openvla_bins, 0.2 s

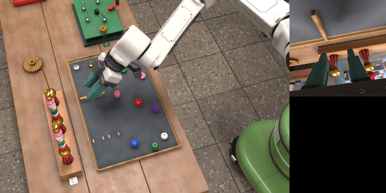R -169 -21 1233, -61 60 52, 31 78 -54, 38. Base. Camera 1095, 0 -56 -83

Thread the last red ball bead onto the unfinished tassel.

164 132 135 128 128 128 104 128 128 128
